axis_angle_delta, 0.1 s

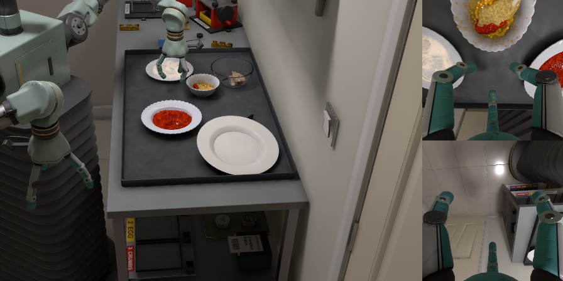R 418 -317 230, 0 0 -100, 0 100 0, 142, tips 0 -82 147, 71 41 147, -71 41 147. L 276 503 91, 0 0 -100, 91 -41 0, 68, tips 0 43 147, 36 -21 147, -36 -21 147. Base. Camera 1189 -1068 1108, -35 73 -59, 89 45 3

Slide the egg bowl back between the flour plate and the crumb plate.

right position: 0.0 0.0 0.0
left position: 1.1 0.8 0.0; rotation: -0.01 0.01 1.00 4.0; gripper: 11.7; thumb: 0.0 2.6 0.0; index: 2.4 -1.4 0.0; middle: -2.4 -1.4 0.0
base: 0.0 0.0 0.0
